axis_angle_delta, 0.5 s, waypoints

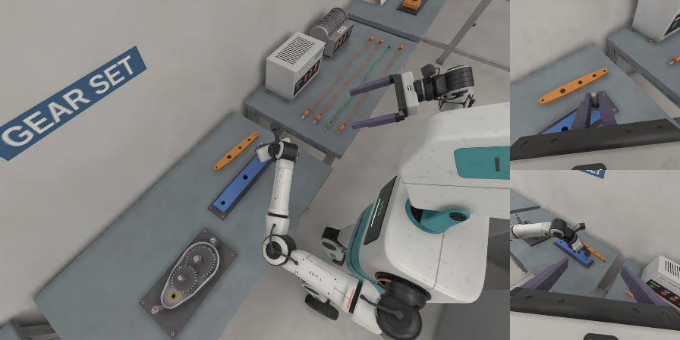R 330 -273 363, 80 27 -54, 37 -92 8, 128. L 603 -140 115, 55 -37 -75, -56 -83 0, 17. Base. Camera 339 367 922, 25 -43 -87, -87 -49 -1

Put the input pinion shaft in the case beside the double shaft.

right position: 0.0 0.0 0.0
left position: 0.0 6.5 8.5; rotation: 0.01 -0.02 1.00 6.7; gripper: 0.0
base: 0.0 0.0 0.0
